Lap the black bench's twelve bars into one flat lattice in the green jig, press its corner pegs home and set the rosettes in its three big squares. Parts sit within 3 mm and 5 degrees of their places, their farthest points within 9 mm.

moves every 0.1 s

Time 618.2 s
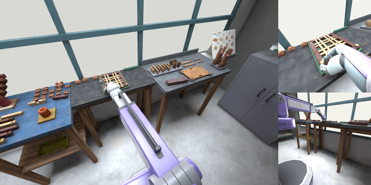C543 R427655425431569522535505594000t515540622i518564623m507532570r492529564l483531556e467621365

R500502500
hold
R500503499
hold
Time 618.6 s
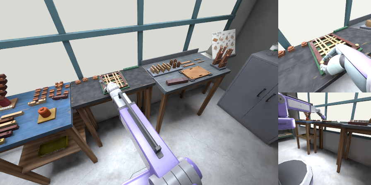C543 R427655425431569522535505594000t515540622i518564623m507532570r492529564l483531556e466621365

hold
hold
hold
R501503500
Rt502519491
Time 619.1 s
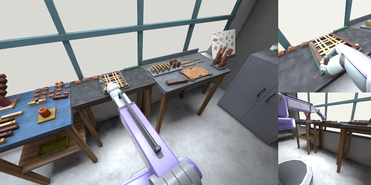C543 R427655425431569522535505594000t515541622i519564623m507532570r492529564l483531556e467621365

R501503500
hold
hold
R500503500
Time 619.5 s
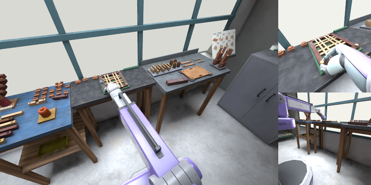C543 R427655425431569522535505594000t515541621i519564623m507532570r492529564l483531556e467621365

R500504500
Rt503519491
R500504500
hold
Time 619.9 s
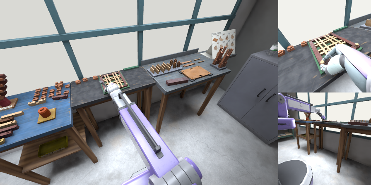C543 R427656425431569522535505594000t515541621i519564623m507532570r492529564l483531556e467622365

hold
R501500500
R501499500
hold
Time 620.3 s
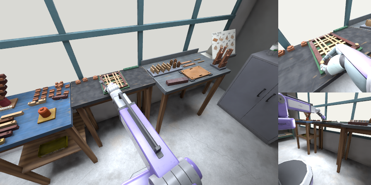C543 R427656425431569522535505594000t515541621i519564623m507532570r492529564l483531556e467622365

Rt504519491i500478493
R501499500
hold
Rt505519491i503479494
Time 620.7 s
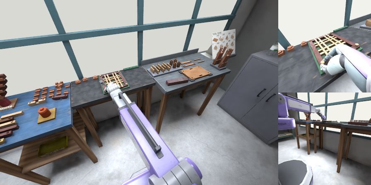C543 R427656425431569522535505594000t515541621i515564622m507532570r492529564l483531556e467622365

Rt502510496i501490498r500500499
Rt499500500i500501500r500500499
Rt500499500r499500500
Rt500499500r499500500
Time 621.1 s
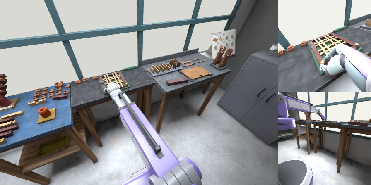C543 R427656425431569522535505594000t515539622i515566623m507532570r492529564l483531556e467622365

Rt500499500i500499500r500500499
Rt500499500i500501500r500500499
Rt500495500i500504500m500500501r500500501l500500501
Rt500487500i500509500m500500503r500500503l499500505
Rt500486500i500509500m500502510r499501509l500499507
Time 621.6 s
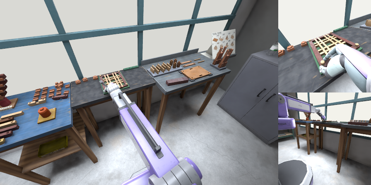C543 R427656424431570522535505594006t515531622i515572623m507532572r492529567l483530559e467622365

Ri500505500m500501507l499501507
Ri500501500m499503511r499501506l500501505
Ri499498500r500502505l500502507
Ri499497500m499502507l500501506
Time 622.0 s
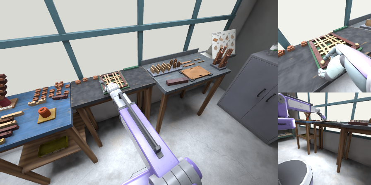C543 R427656424431570522535505594016t515524622i515575623m506535583r491531576l482531567e467622365

Ri500497500m500501503r500501503l500501505
Rm500501503
Rm500501502
Ri500499500
R501497499
R501488499
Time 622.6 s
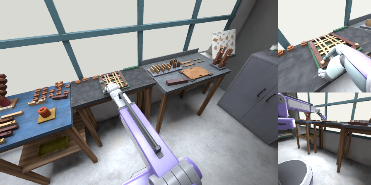C543 R427656424431570522535505594015t515524622i515572623m506536587r491531578l482532570e467621365

R500479499500500499500
R499478500497504494500
R498481500494509488500
R497488500492512483500
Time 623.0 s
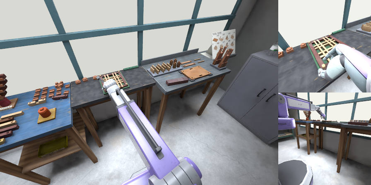C543 R427648424439576522541506591015t515524622i515572623m506536587r491531578l482532570e462612365

R497494500492514481500
R496497501493516480500
R496498500495517480500
R496498500496517481500
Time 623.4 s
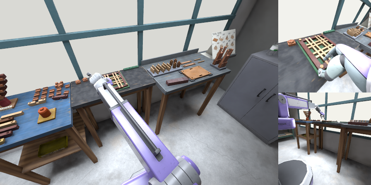C543 R426647425466591524560501580015t515524622i515572623m506536587r491531578l482532570e445605368

R496498500496517480500
R496499500498517480500
R496499500499517481500
R497499500500516482500
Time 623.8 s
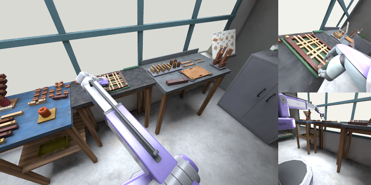C543 R426647425494596526574487566015t515524622i515572623m506536587r491531578l482532570e425606373

R497500500501514484500
R497501500501511487500
R499500500501508491500
hold
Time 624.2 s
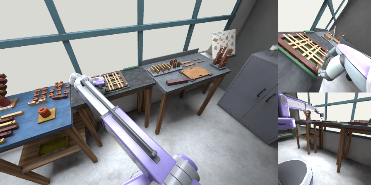C543 R425647425518595526580471552015t515524622i515572623m506536587r491531578l482532570e413610377

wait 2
R501499500500500500500
Ri500501500
Rt515504501i500511500m500503506r500500501
Rt539524494i501535494m498525528r499505514l499502506
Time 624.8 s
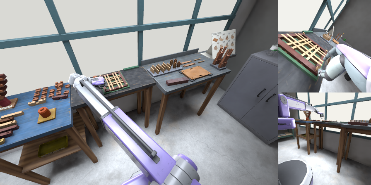C543 R425647425521594525581468550016t518524622i515574623m506537588r491531579l482532570e412610377

Rt551545479i506554481m497572534r494546539l492520526
Rt537560463i507553472m497598511r492585530l482556530
R501499499t504562456i509535475m500588484r493596503l478576511
Rt488542467i507516486l484565490
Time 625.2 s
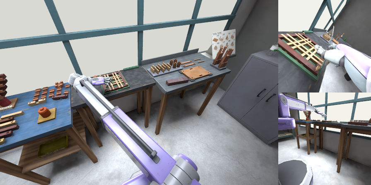C543 R425647425521594525581468550036t571573597i521630603m503617620r485590618l470565601e412610377

Rt488518487i504504497m502510492l494529488
Rt494501501i498490510m501496503r500509492l499508494
Rt497486510i492462525m499466519r500487509l500497503
Rt489472513i491433526m500419510r503439517l504471513
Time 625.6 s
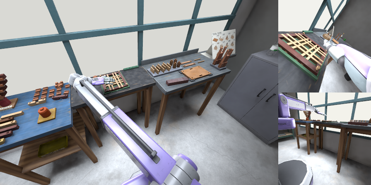C543 R425647425521594525581468550017t557599578i522626606m504636610r483634601l460611590e412610377

Rt478460508i495425514m501404485r506410498l514436503
Rt470457497m502428468r508417472l518431486
Rt477469494m502469473r503453467l512450473
Rt485484496i500495499m501492489r501484478l508480479
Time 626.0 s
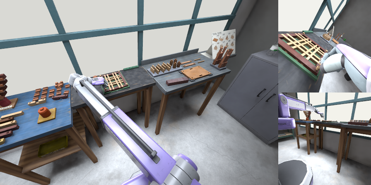C543 R425647425521594525581468550000t530553584i517553620m505540593r490537590l475539585e412610377

Rt494494497i500498499m501496494r502494488
R501500500t498498498l503498493
R501508500t498498499i501496499
R502515500500501500500t498498498
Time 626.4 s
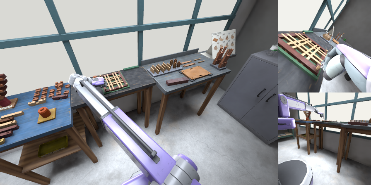C543 R425648425521594525581468550000t523546581i517551620m506536588r492531579l480533573e412611377

R501514500
R501508500
R500505499
R500505498t499500500
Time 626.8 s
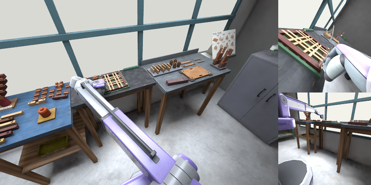C543 R425653425522594525581468549000t522545580i518550619m506536587r492531578l481532571e412615378

R499506498
R499508499500500500500
R498509499
R498510499i500497499
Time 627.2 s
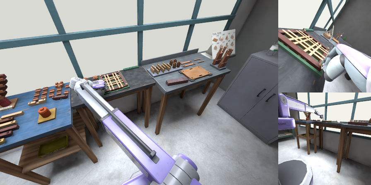C543 R424654425522594526581467549000t522545580i518553620m506536587r492531578l481532571e411617378

R499510499
hold
Ri501492498
Ri501491497
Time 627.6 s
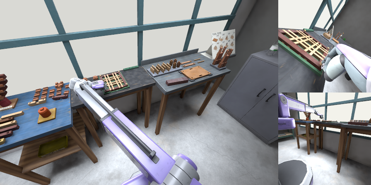C543 R423654425522594527581467549000t522545580i517555621m506536587r492531578l481532571e410617377

hold
Ri501490497
R500509500i502489496
R499509500i502488496
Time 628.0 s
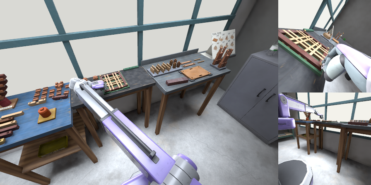C543 R423654424522594527581467549000t522545580i517555621m506536587r492531578l481532571e410617377

R498509500
R498509500i502487495
Ri502489496
Ri502488496
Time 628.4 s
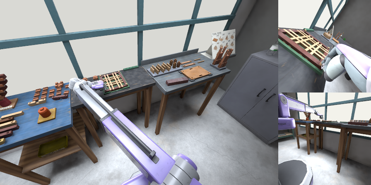C543 R423654424522594526581467549000t522545580i517553620m506536587r492531578l481532571e409617377

Ri502489496
hold
R500506500i502487495
R500500500
R500493500
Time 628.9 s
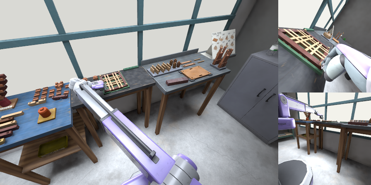C543 R423655424522594526581468549000t522545580i518546618m506536587r492531578l481532571e409617377

R500486500i501495498
R501483499i499503501
R502489499i499505502
Ri500502501
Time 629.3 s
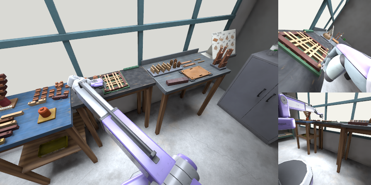C543 R423650424522594525581468549000t522544580i518548619m506536587r492531578l481532571e410613377

Ri500502501
R501499500
hold
B504501500
B514505500
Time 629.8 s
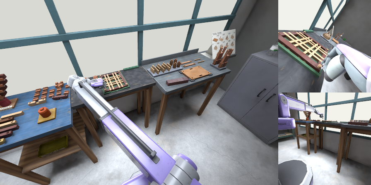C543 R423649424522594525581468549000t522545580i518550619m506536587r492531578l481532571e410613377

B528511500
B540516501
B547518501
B548519501
